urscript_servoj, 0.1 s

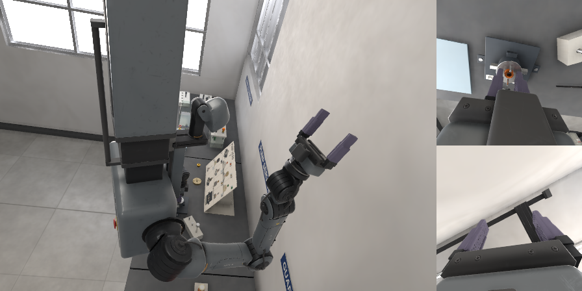R joints 63 0 1 126 -1 -32 -1, 411 -249 1070, 38 0 92, 3 100 -2, 94. L joints -13 -11 40 107 -26 -90 -34, 282 407 71, 1 0 -100, -34 -94 -1, 27. Torso joints 619. Base. Camera -100 -641 1398, 37 69 -62, 92 -35 17
servoj([1.1035, 0.0027, 0.0144, 2.1961, -0.0196, -0.5529, -0.0226]) # right
rq_move(0) # right
servoj([-0.2199, -0.1899, 0.6903, 1.8669, -0.4556, -1.5691, -0.6020]) # left
rq_move(182) # left
set_torso([0.619])
set_base([0.000, 0.000, 0.0000])

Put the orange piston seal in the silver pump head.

servoj([-0.2163, -0.1949, 0.6934, 1.8780, -0.4571, -1.5810, -0.6047]) # left
rq_move(229) # left
